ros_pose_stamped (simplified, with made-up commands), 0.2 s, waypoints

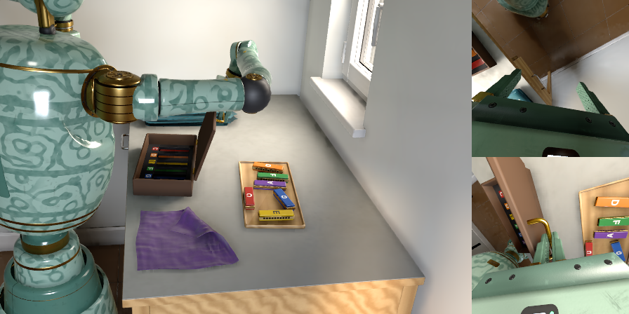R 522 -211 961, -15 22 -96, 56 -78 -27, 8. L 392 339 1033, 0 0 -100, 0 100 0, 110. Base. Camera -700 -1081 1617, 74 49 -47, 57 -82 4
right_pose: {position: {x: 0.5224, y: -0.2105, z: 0.9613}, orientation: {x: -0.943, y: -0.303, z: 0.038, w: 0.129}}
right_gripper: {position: 0.0076}
left_pose: {position: {x: 0.3918, y: 0.3393, z: 1.0329}, orientation: {x: -0.001, y: 1.000, z: 0.000, w: 0.000}}
left_gripper: {position: 0.1100}
base: {forward: 0.0000, left: 0.0000, turn_left: 0.000}

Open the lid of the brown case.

right_pose: {position: {x: 0.5222, y: -0.2111, z: 0.9627}, orientation: {x: -0.942, y: -0.307, z: 0.039, w: 0.128}}
right_gripper: {position: 0.0156}
left_pose: {position: {x: 0.3915, y: 0.3391, z: 1.0330}, orientation: {x: -0.001, y: 1.000, z: 0.000, w: 0.000}}
base: {forward: 0.0001, left: -0.0001, turn_left: 0.000}
